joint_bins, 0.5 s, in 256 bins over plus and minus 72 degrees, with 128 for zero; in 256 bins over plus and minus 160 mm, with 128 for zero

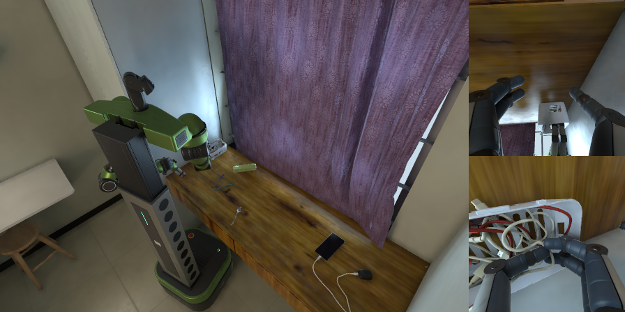R joints -41 32 64 -12 -82 -120, 504 188 46, -34 21 -92, -89 25 39, 0, tips 0 -4 128, 12 4 130, -12 2 129. L joints -31 -44 134 -51 -77 -66, 304 212 50, 46 -8 -89, 37 92 10, 70, tips 0 44 144, 12 -43 145, -12 -43 145. Torso joints 594. Base. Camera -585 -914 1279, 63 45 -64, 52 -85 -9

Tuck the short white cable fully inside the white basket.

128 129 124 128 132 128 0 128 128 128 128 128 128 128 128 128 128 128 128 128 128 128 141 128 128 128 128 128 128 128 128 128 128 128 128 128
